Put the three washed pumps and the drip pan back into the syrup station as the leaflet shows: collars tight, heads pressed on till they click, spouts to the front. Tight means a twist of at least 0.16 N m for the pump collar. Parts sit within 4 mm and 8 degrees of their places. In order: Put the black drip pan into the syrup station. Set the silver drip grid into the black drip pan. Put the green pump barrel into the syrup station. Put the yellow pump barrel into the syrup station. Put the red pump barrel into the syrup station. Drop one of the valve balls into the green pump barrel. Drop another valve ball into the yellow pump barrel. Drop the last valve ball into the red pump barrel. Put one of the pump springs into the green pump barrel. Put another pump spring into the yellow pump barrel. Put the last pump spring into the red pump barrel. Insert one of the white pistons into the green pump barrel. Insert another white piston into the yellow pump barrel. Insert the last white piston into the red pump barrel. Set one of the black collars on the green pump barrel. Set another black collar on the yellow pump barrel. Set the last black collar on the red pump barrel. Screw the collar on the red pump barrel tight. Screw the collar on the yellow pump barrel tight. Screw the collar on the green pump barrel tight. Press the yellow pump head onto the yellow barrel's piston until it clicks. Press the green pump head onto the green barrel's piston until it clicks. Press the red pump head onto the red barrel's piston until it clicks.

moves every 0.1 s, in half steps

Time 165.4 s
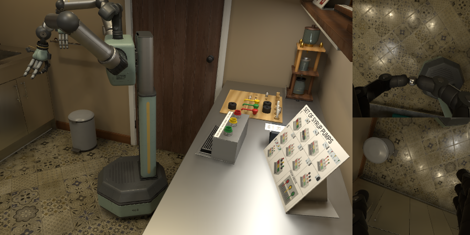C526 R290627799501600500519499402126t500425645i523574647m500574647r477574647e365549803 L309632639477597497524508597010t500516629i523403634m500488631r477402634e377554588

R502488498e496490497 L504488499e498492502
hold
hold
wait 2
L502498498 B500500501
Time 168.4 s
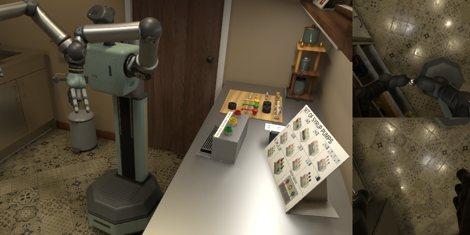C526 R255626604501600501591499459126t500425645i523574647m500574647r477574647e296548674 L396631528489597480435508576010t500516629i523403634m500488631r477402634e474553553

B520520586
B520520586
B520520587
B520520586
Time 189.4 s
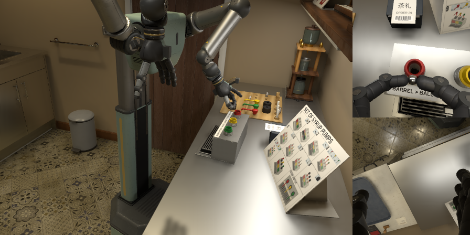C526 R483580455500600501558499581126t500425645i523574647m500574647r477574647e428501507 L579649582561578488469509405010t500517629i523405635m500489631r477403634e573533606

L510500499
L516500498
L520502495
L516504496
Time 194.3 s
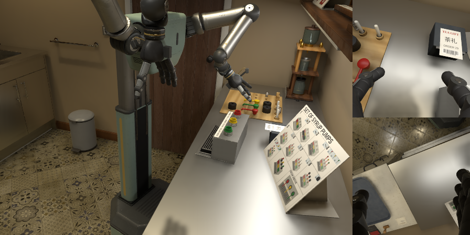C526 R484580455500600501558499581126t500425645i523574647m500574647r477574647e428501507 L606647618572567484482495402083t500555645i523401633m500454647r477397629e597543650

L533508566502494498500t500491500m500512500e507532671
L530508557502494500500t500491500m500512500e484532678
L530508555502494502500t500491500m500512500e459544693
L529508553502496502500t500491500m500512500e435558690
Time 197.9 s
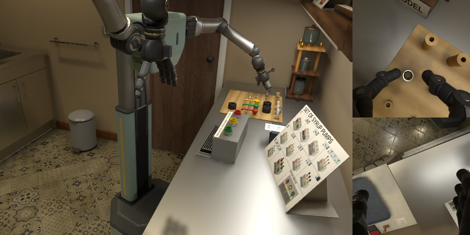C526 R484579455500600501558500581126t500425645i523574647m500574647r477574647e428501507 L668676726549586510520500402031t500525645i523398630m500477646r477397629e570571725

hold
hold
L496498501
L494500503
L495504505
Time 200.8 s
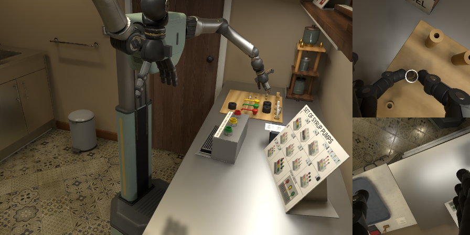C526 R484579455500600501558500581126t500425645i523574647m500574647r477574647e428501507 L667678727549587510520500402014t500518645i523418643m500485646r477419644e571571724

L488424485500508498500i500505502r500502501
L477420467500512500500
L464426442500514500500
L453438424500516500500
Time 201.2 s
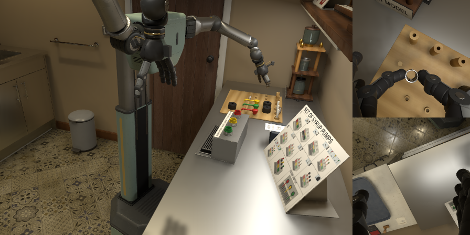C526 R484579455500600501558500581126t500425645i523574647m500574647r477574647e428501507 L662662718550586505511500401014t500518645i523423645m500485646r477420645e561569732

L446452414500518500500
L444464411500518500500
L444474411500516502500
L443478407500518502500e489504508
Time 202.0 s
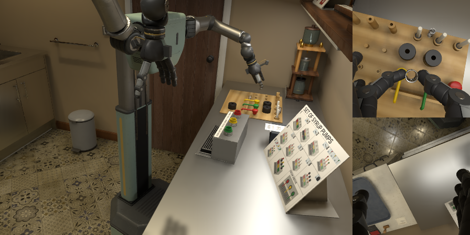C526 R484579455500600501558500581126t500425645i523574647m500574647r477574647e428501507 L637651677550586493485501401014t500518645i523423645m500485646r477421645e554568736

L443486407498518502500
L441486407498516502500
L441486407500516500500
L441488409500518500500
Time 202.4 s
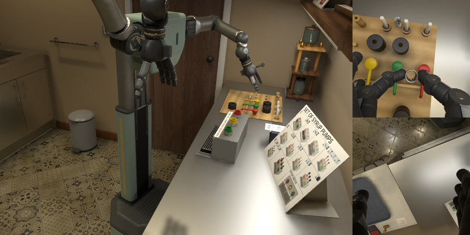C526 R484579455500600501558500581126t500425645i523574647m500574647r477574647e428501507 L625649656548587487472501404014t500518645i523423645m500485646r477421645e560567733

L443486409500518500500
L443486407500516500500
L441486407500516502500
L441486407500518502500
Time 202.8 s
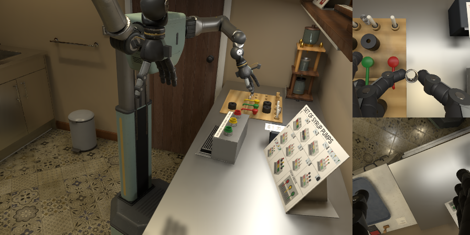C526 R484579455500600501558500581126t500425645i523574647m500574647r477574647e428501507 L613646636546587481460501408014t500518645i523423645m500485646r477421645e573567723

L441486407500518500500e570488422
Re504498501 L441486407500518500500e571482410
L441486407498518500500e569480402
L443488409500516500500e562484389
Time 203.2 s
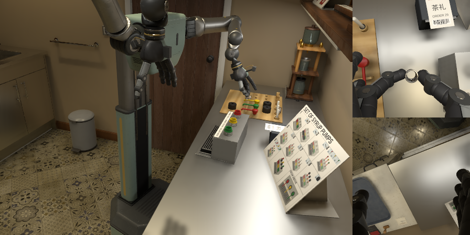C526 R484580455500600501558500581126t500425645i523574647m500574647r477574647e429502507 L601643615543586474448500414014t500518645i523423645m500485646r477421645e587564704

L441484407500516500500e558474375
L441486407500518502500e545450369
L441488409500518502500e529432369
L443486409500516500500e516438367
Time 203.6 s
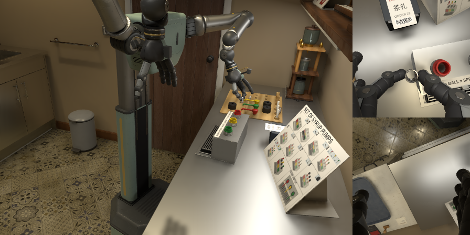C526 R484580455500600501558500581126t500425645i523574647m500574647r477574647e428501507 L588641594539587469438500422014t500518645i523423645m500485646r477421645e597554676

L441486409500516500500e507458372
L442486411500518500500e496472383
L441486409498518500500e485462389
L443486409498518500500e475464392
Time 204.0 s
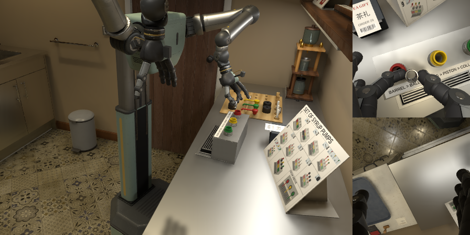C526 R484580455500600501558500581126t500425645i523574647m500574647r477574647e428501507 L576638573535587464428501430014t500518645i523423645m500485646r477421645e597545649

L444484411500518500500e473476403
L445488408500516502500
L447492406498516500500
L456502411498516500500
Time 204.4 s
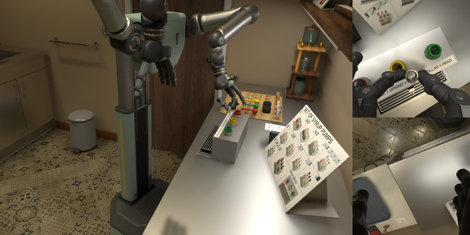C526 R483580455500600501558499581126t500425645i523574647m500574647r477574647e428501507 L564636552530587461420501440014t500518645i523423645m500485646r477421645e590542628

L464514416498516500500
L479522432498514500500
L494526456498510500500
L503520479498506500500
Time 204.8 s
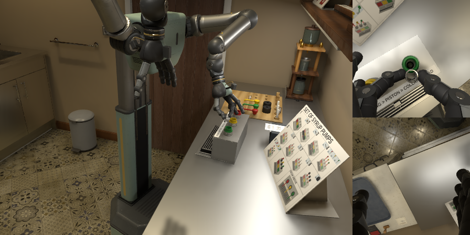C526 R483580454500600501558499581126t500425645i523574647m500574647r477574647e428501507 L561641538527587458415500447014t500518645i523423645m500485646r477421645e587547618

L501508496
hold
L499498504
hold
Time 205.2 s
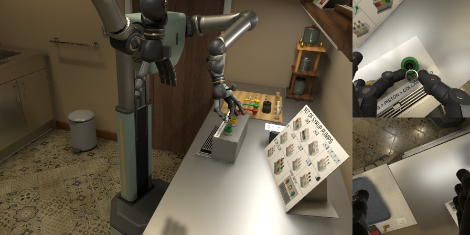C526 R483579455500600501558499581126t500425645i523574647m500574647r477574647e428501507 L561642538526587457415500448014t500518645i523423645m500485646r477421645e587548617

hold
hold
L503500506
hold
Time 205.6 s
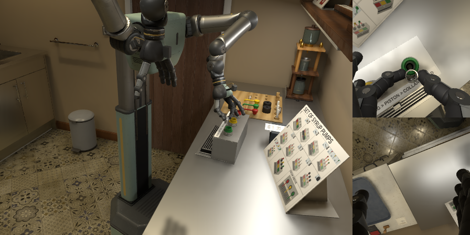C526 R483580455500600501558499581126t500425645i523574647m500574647r477574647e428501507 L561642538526587457415500448014t500518645i523423645m500485646r477421645e587548618

hold
hold
hold
L503500496
L509502489
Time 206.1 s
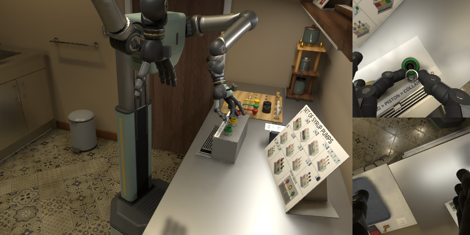C526 R483580455500600501558499581126t500425645i523574647m500574647r477574647e428501507 L562642537526587457415500448014t500518645i523423645m500485646r477421645e587548618

L510504487
L511506488
L505508495t500492497m500510497r500501500
L502510500
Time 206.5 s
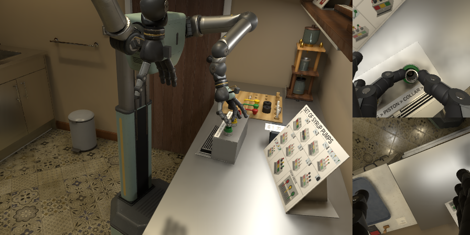C526 R483580455500600501558499581126t500425645i523574647m500574647r477574647e428501507 L564644534526587458415500448014t500518645i523423645m500485646r477421645e587550617

L500514502
L499518504t500494498m500508497r500501500
L499518504t500498499m500503499r500500501
L498514502t500501500m500500499r500499500
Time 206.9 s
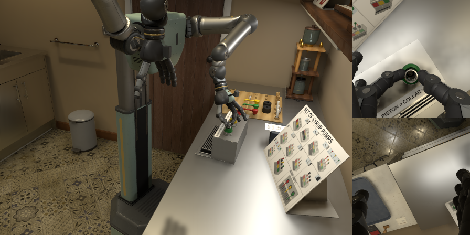C526 R483580455500600501558499581126t500425645i523574647m500574647r477574647e428501507 L564648534526587458415500448015t500517644i523423645m500484646r477422645e587553616

L500506502m500500499
Lt500501500m500499500
Lt500501500
Lt500504500i500497499m500497500r500497498
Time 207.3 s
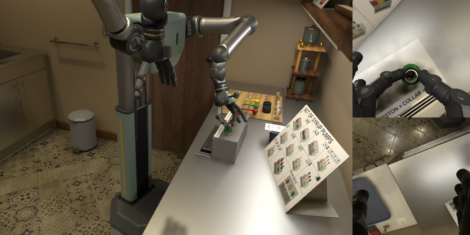C526 R483580455500600501558499581126t500425645i523574647m500574647r477574647e428501507 L564649534526587458415500448018t500519645i523423645m500483646r477421645e587553616

Lt500505500i500490495m500495500r500490495
Li500486493r500486492
Li500483490r500484489
L499496504t500502500i500485490m500498500r500487490
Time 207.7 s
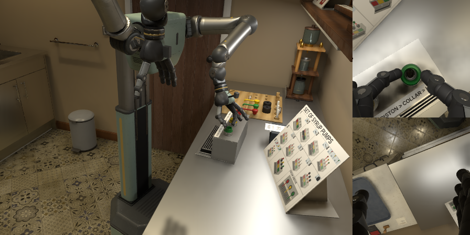C526 R483580455500600501558499581126t500425645i523574647m500574647r477574647e428501507 L564649534526587457415500448027t500523645i523409638m500478646r477408638e587553616

L501478504500498500500t500502500i500489492m500498500r500490492
L503460506500494500500
L511454519502488498500i500497497r500497497e494464503
L525458535502482498500e500464514
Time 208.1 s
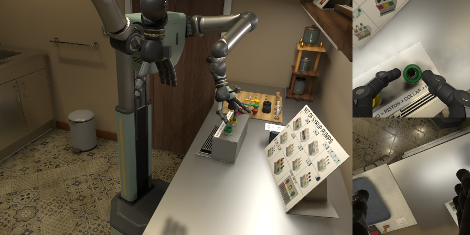C526 R483580455500600501558499581126t500425645i523574647m500574647r477574647e428501507 L565642536529587459417501444031t500525645i523398630m500477646r477399630e587548617

L544472555502476498500i500499499r500499499
L558490571504472497500i500496496
L565502580503470496500i500496496
L568510582503468496500i500496496e510484533
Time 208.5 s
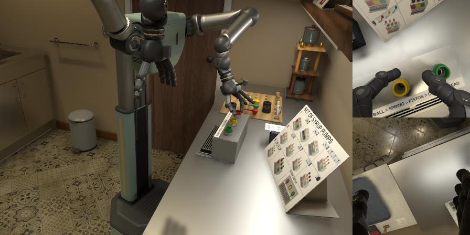C526 R483580455500600501558499581126t500425645i523574647m500574647r477574647e428501507 L577639550538587467430504428031t500525645i523400632m500477646r477398629e590545625

L568516584504466497500e506476531
L564518582504468497500e509488533
L564518582506468497500
L568518582506468497500
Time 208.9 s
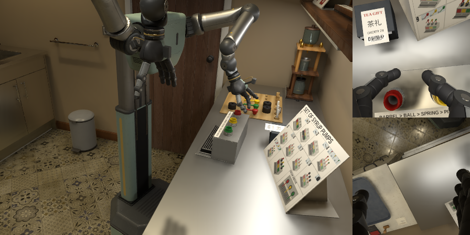C526 R483580455500600501558499581126t500425645i523574647m500574647r477574647e428501507 L592643568546587480450507414031t500525645i523400632m500476646r477398629e592542633

L570518583506466497500
L570518581504466497500
L568518582504468497500
L566518582506468497500e511510539
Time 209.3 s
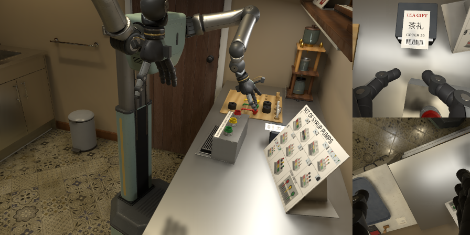C526 R484580455500600501558499581126t500425645i523574647m500574647r477574647e428501507 L607647586550586495473510404031t500525645i523400632m500476646r477398629e596545644

L566518582506468499500e509510537
L567516578504468499500e507510537
L568518582504468499500e507516539
L570518581506468499500
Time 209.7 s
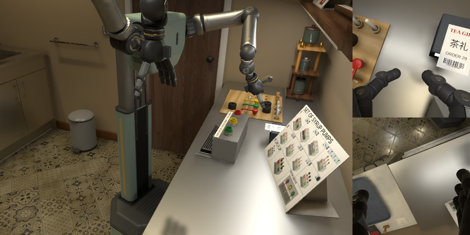C526 R483580455500600501558499581126t500425645i523574647m500574647r477574647e428501507 L622651603550586511497514401031t500525645i523400632m500476646r477398629e598547653

L570518583506466499500
L567516580504468499500
L568518582504468499500
L570518581504468499500
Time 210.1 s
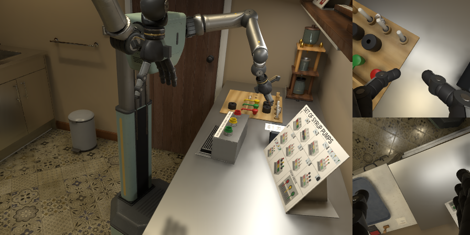C526 R484580455500600501558499581126t500425645i523574647m500574647r477574647e428501507 L637656622545585526522518404031t500525645i523400632m500476646r477398629e599551661

L569516579504468499500
L570518581504468501500
L567518580504468501500
L567520580504468501500
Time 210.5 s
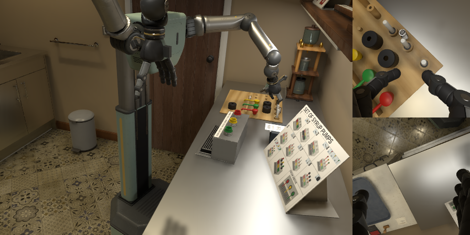C526 R484579455500600501558499581126t500425645i523574647m500574647r477574647e428501507 L652660639536585539545521413031t500525645i523400632m500476646r477398629e599556664

L567524580504468501500
L564530574504468501500
L552538560504472501500
L543542547504478499500e495578450
